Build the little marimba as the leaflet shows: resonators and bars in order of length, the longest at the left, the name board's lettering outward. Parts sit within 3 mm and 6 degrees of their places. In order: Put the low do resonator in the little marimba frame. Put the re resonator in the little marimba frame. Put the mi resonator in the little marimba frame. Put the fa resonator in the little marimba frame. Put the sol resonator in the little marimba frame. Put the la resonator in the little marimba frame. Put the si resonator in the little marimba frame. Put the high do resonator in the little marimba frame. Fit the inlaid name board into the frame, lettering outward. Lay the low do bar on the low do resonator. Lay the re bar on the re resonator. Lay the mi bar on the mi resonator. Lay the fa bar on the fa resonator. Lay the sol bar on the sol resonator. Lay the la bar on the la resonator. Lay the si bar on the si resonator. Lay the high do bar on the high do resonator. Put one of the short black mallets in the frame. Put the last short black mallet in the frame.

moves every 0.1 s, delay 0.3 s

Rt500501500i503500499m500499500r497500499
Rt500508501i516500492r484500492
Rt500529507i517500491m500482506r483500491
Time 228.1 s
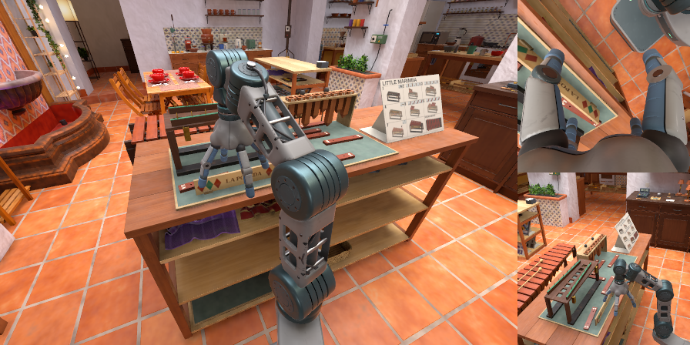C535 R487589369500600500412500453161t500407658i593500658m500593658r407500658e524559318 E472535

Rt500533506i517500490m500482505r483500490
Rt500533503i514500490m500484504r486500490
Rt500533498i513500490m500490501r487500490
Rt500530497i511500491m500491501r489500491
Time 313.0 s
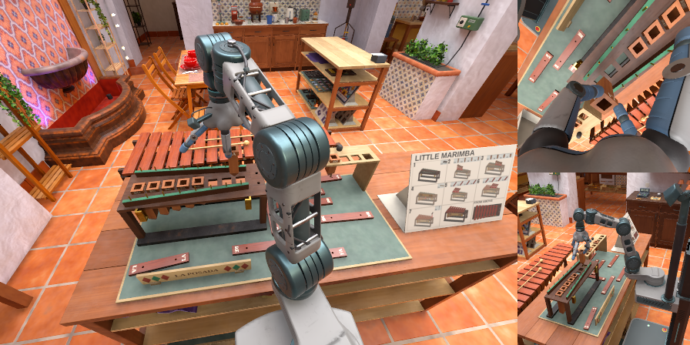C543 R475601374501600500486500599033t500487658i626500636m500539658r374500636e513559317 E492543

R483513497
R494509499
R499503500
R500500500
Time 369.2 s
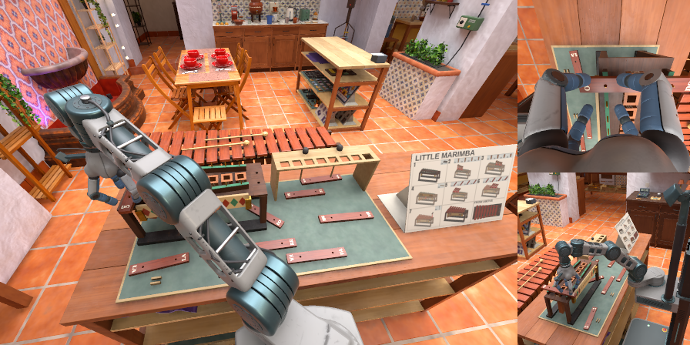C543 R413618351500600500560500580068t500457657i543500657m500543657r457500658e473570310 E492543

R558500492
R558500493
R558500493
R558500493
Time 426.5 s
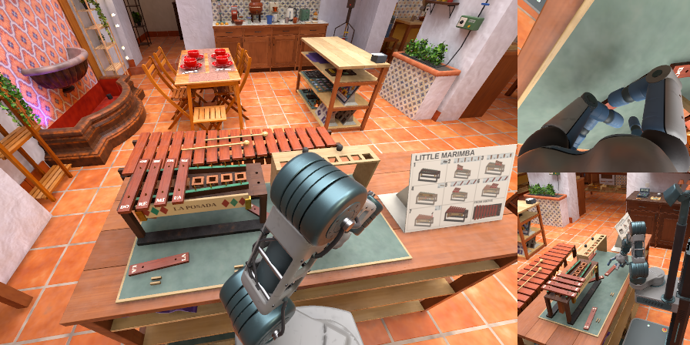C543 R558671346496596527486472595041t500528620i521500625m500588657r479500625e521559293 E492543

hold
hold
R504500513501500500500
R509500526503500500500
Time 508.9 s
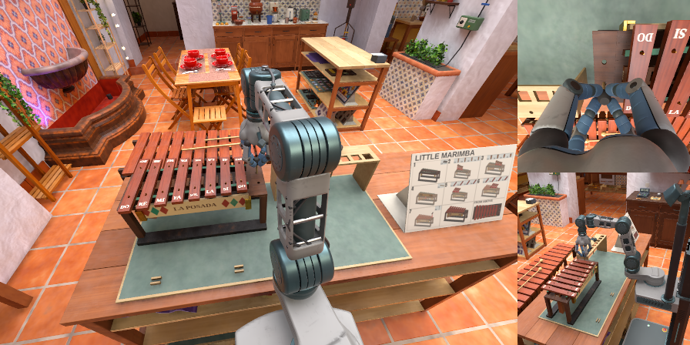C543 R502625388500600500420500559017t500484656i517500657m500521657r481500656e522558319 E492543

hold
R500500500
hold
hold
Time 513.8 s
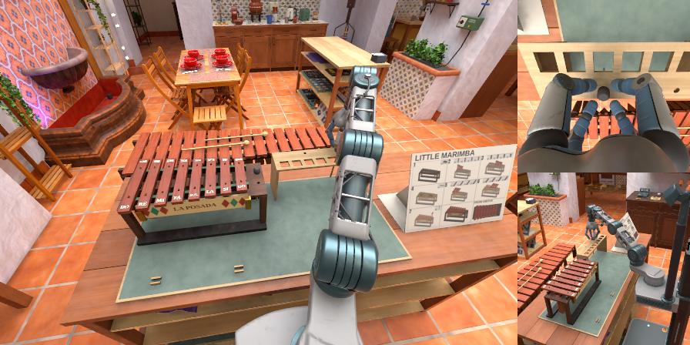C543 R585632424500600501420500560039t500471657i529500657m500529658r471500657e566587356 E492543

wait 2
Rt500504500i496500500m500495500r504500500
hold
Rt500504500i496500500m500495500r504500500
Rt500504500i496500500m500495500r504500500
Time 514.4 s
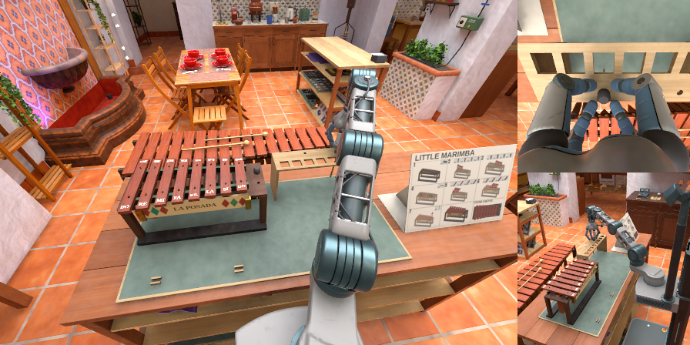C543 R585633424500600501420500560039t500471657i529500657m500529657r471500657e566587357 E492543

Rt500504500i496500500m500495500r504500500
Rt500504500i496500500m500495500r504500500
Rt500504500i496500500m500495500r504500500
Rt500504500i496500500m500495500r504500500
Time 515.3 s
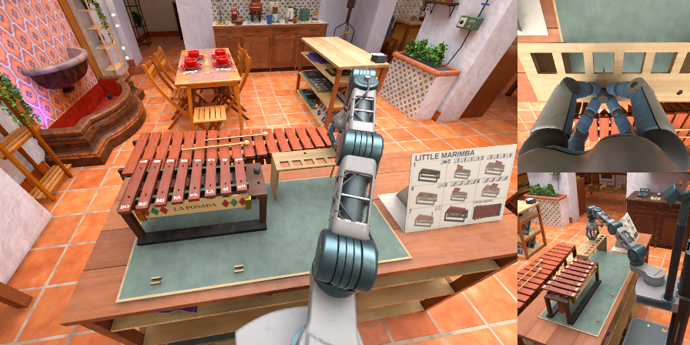C543 R585633424500600501420500560022t500479658i520500658m500520658r480500658e566587357 E492543

Ri473500483
hold
hold
hold
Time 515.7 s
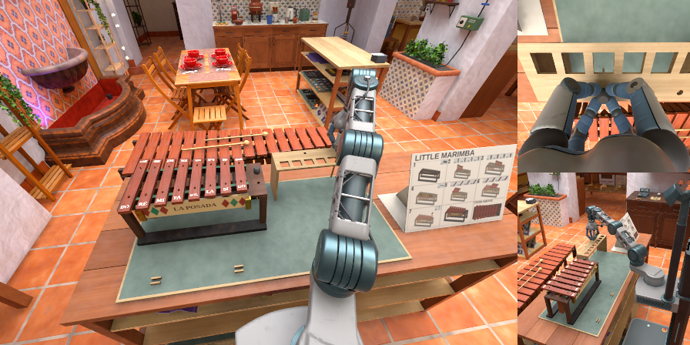C543 R585633424500600501420500560017t500481657i518500656m500518657r482500657e566587357 E492543

hold
R500492499501500500500
R499477498504500499500
R498463495506500498500
R497454491507500498500
R497451489507500498500
R497451486507500498500
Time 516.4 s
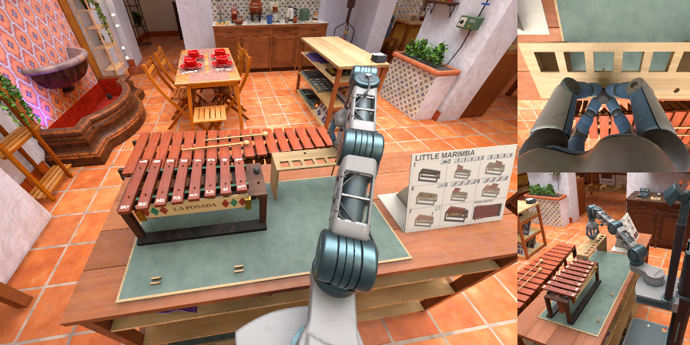C543 R585629424501600503420499560017t500481657i518500656m500518657r482500657e566585355 E492543

R496452484507500498500
R495453483507500498500
R493460484506500499500
R489471486
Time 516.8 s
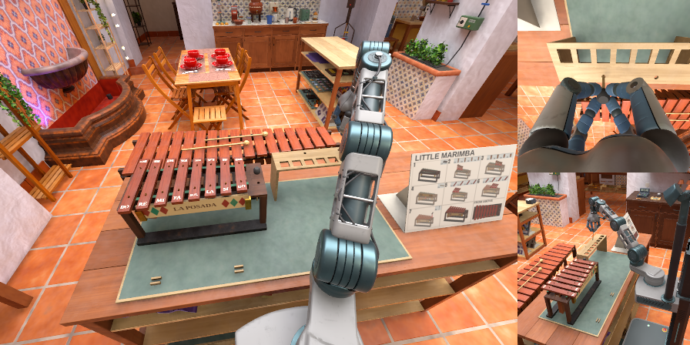C543 R584606419504599515420494559017t500481657i518500656m500518657r482500657e563574346 E492543

R479483487499500501500
R466492486495500502500
R455496483493499503500
R449498480492499503500
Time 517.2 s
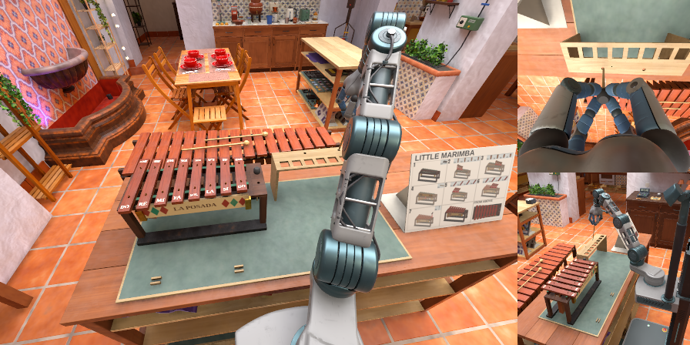C543 R580591413506597522420491559017t500481657i518500656m500518657r482500657e560569342 E492543

R447499479492500502500
R447499478493500502500
R448499477494500502500
R449499476494500501500
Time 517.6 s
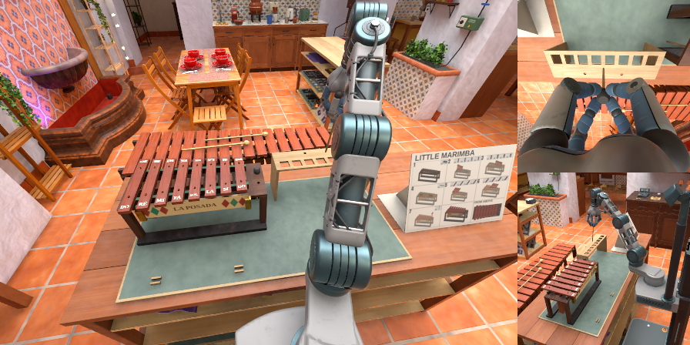C543 R561589405502599513420494559017t500481657i518500656m500518657r482500657e550565337 E492543

R448500476495500501500
R448500477496500501500
R449500475497500500500
R450499474497500500500
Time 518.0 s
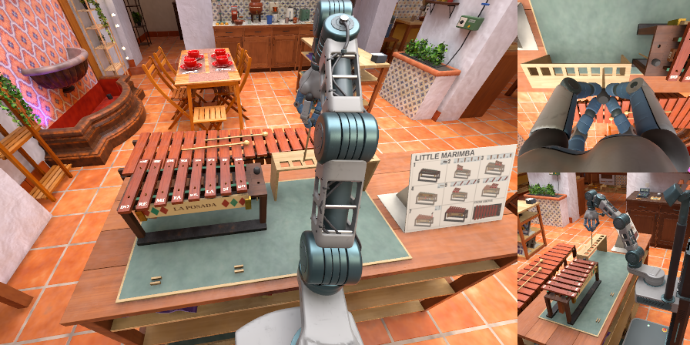C543 R539589395501600504420498560017t500481657i518500656m500517657r482500657e539561329 E492543

R451499473
R455500474
R464503479
R477508487
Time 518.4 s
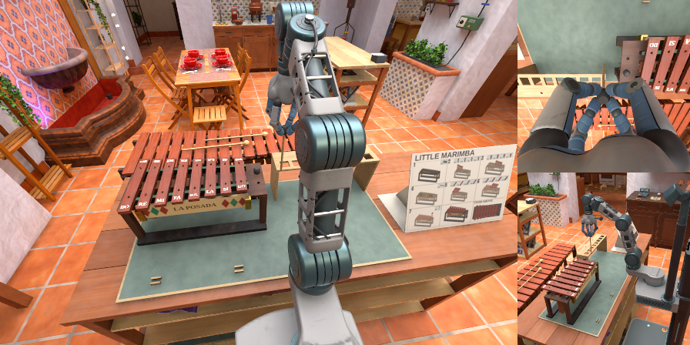C543 R517589384501600500420500560017t500481657i518500656m500517657r482500657e530558321 E492543

R488510494
hold
R500501499
hold
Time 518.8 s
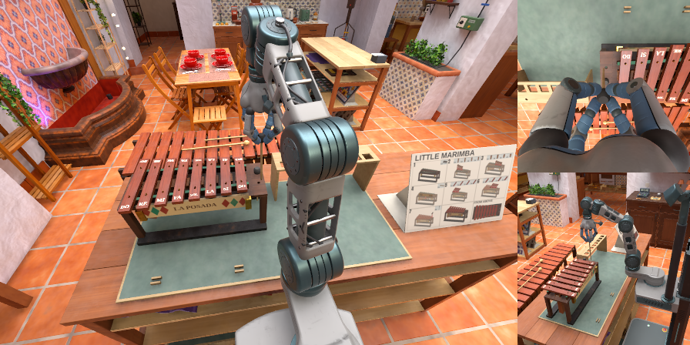C543 R504591377501600500420500560017t500481657i518500656m500517657r482500657e527557316 E492543

hold
hold
R499501501
R499503502
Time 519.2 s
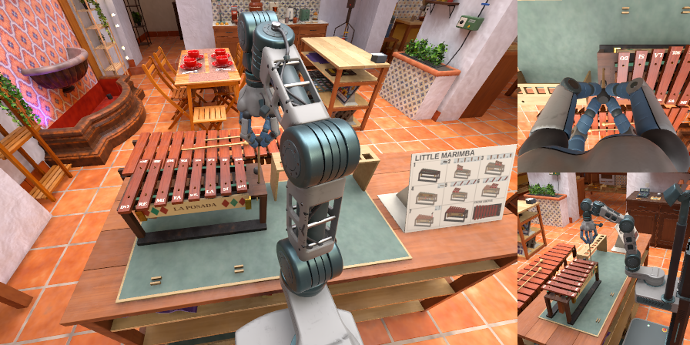C543 R503592376500600500420500560017t500481657i518500656m500517657r482500657e527557315 E492543

R499506502
R500508501
hold
hold
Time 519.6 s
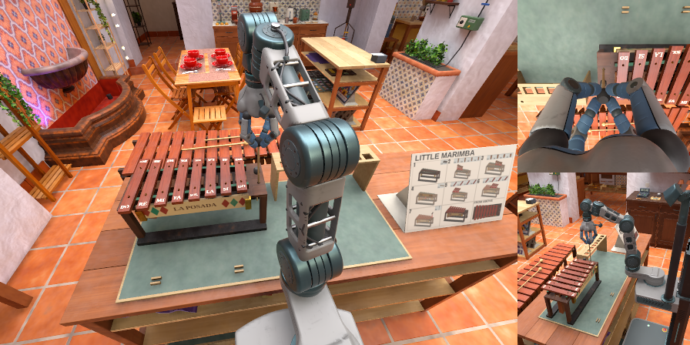C543 R503593376500600500420500560017t500481657i518500656m500517657r482500657e527557315 E492543

R500500500
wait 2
R500513500
R500527500
R500537500
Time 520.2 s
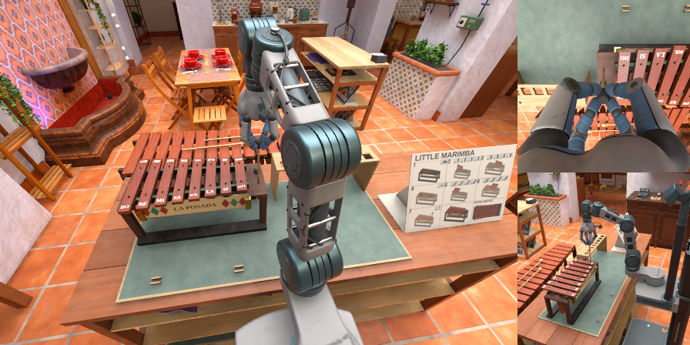C543 R503595376500600500420500560017t500481657i518500656m500517657r482500657e527557314 E492543

R500542499
R500545499e501499491
R501545499
R500541500
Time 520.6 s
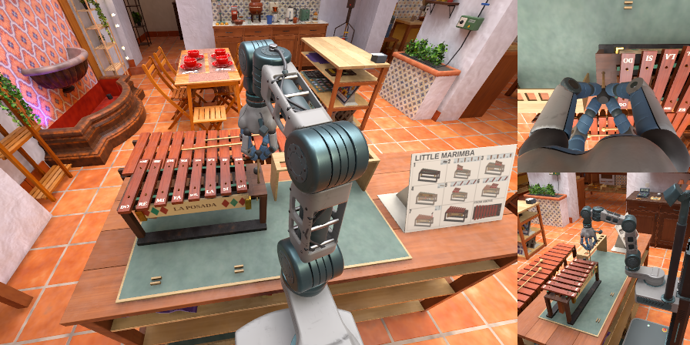C543 R503609376500600500420500560017t500481657i518500656m500517657r482500657e529556310 E492543

R501534500
R501525500
R500517499
R500509500
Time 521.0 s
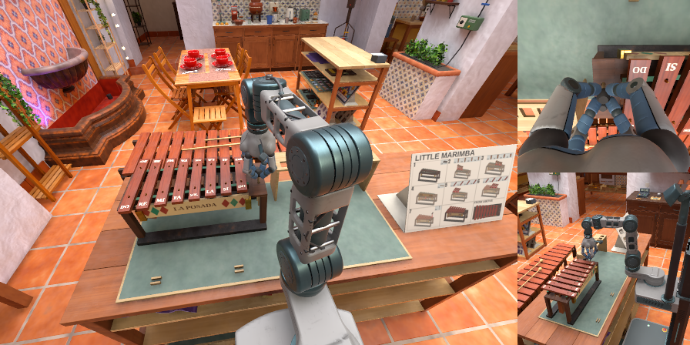C543 R503627376500600500420500560017t500481657i518500656m500517657r482500657e529556309 E492543

hold
hold
hold
Rt500509495i486500493m500484492r515500492
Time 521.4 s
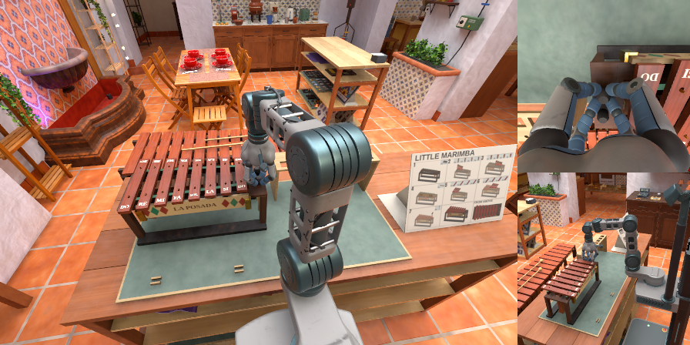C543 R503632376500600500420500560017t500481657i518500656m500517657r482500657e529556310 E492543

R500499500t500501500i499500500m500501500r499500500
Rt500498500i502500500m500502500r498500500
Rt500496500i504500500m500504500r496500500
Rt500493500i507500500m500508500r494500500
Rt500493500i507500500m500508499r494500500
Rt500496500i505500500
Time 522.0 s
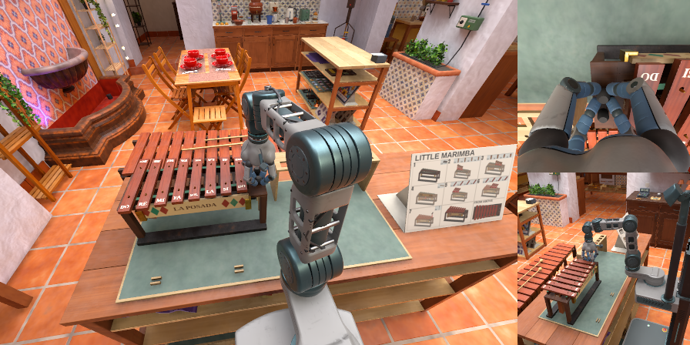C543 R503631376500600500420500560022t500479657i520500657m500520658r479500657e529556310 E492543

Rm500502500
hold
hold
hold
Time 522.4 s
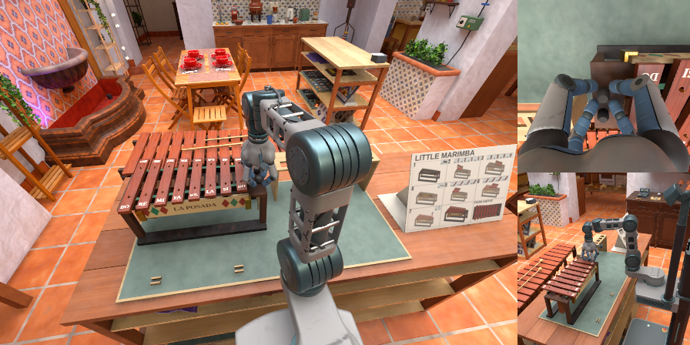C543 R503631376500600500420500560037t500472657i527500657m500528657r473500657e529556310 E492543

R500486500t500491500i509500500m500509500r491500500
R501472499t500479500i521500500m500521499r479500500
R507463495t500470500i530500500m500530499r469500500
R516463491i524500500m500524500r476500500
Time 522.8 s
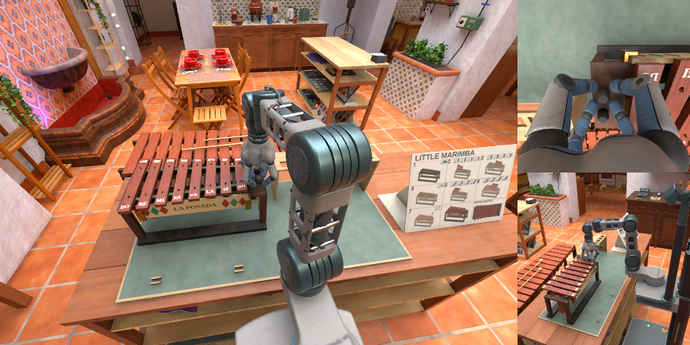C543 R503631376500600500420500560037t500472657i528500657m500528658r472500657e529556309 E492543

R528473484t500488500m500514500
R538486478
R544495475
R547499473
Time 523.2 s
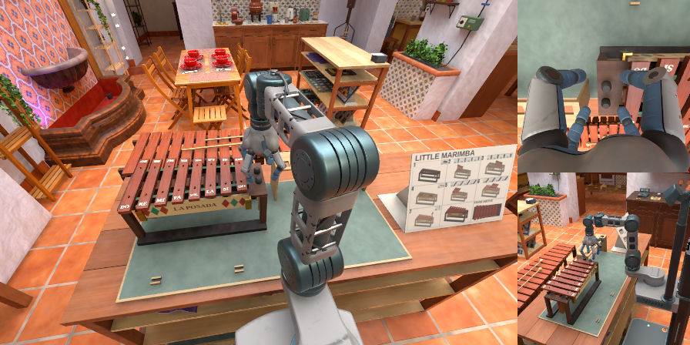C543 R508616374500600500420500560095t500442657i556500657m500556658r444500658e533555304 E492543

R548500472
R548500472
R547500473
R547499473
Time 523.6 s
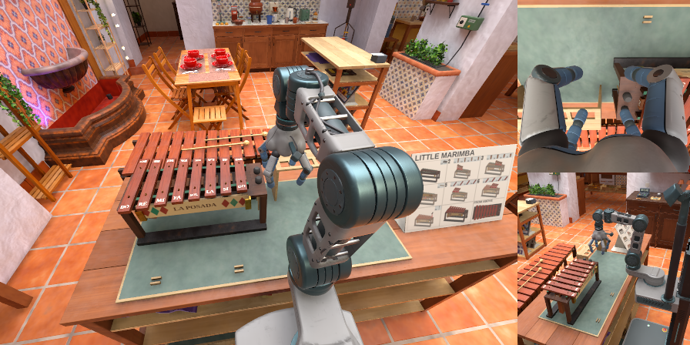C543 R527614363500600500420500560100t500441657i559500657m500559658r441500658e541557290 E492543

R548498472
R546498473
R538499477
R527499484
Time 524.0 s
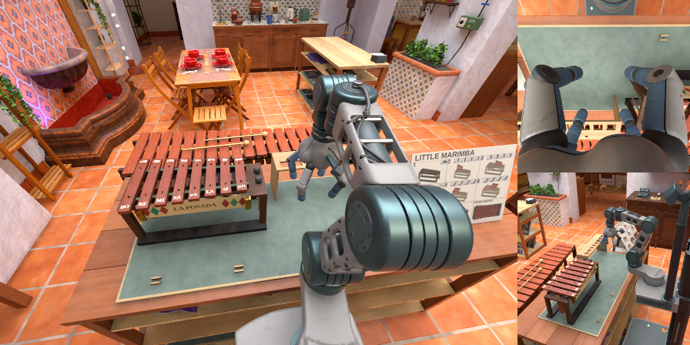C543 R547614351500600500420500560100t500441657i559500657m500559658r441500658e546560278 E492543

R514499492
hold
hold
hold
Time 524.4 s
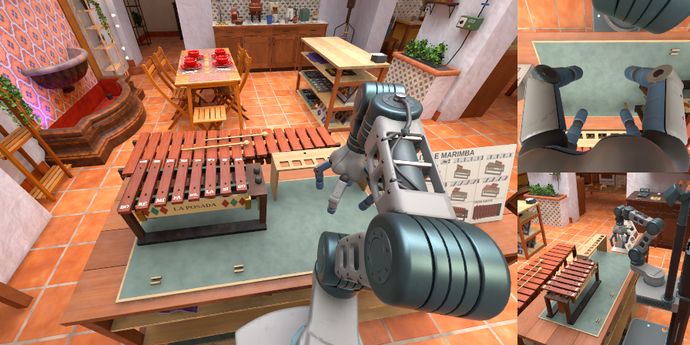C543 R561614343500600500420500560100t500441657i559500657m500559658r441500658e548562273 E492543

hold
hold
hold
hold
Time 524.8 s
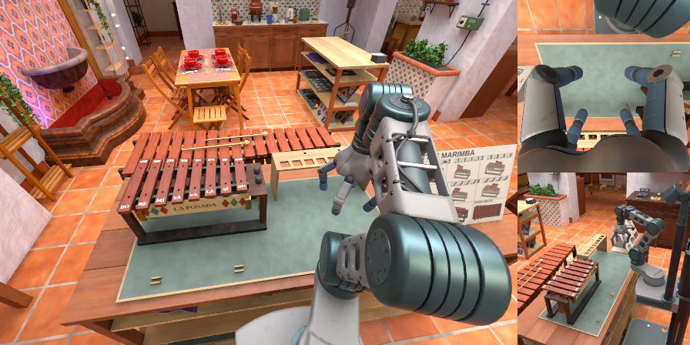C543 R562614343500600500420500560100t500441657i559500657m500559658r441500658e548562273 E492543

hold
hold
hold
hold
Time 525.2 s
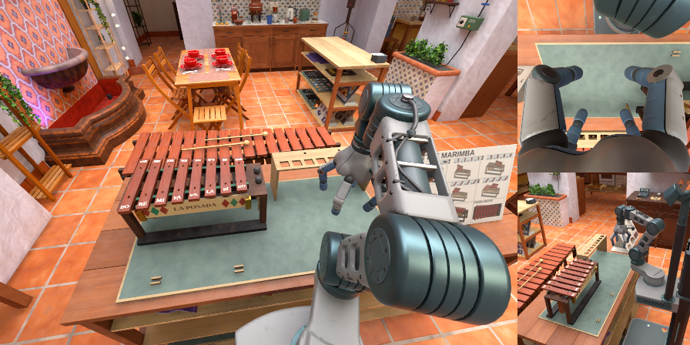C543 R562614343500600500420500560100t500441657i559500657m500559658r441500658e548562273 E492543

hold
hold
hold
hold
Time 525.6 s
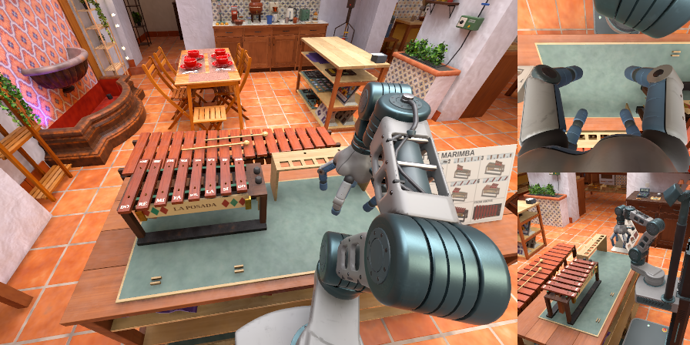C543 R562614343500600500420500560100t500441657i559500657m500559658r441500658e548562273 E492543

done
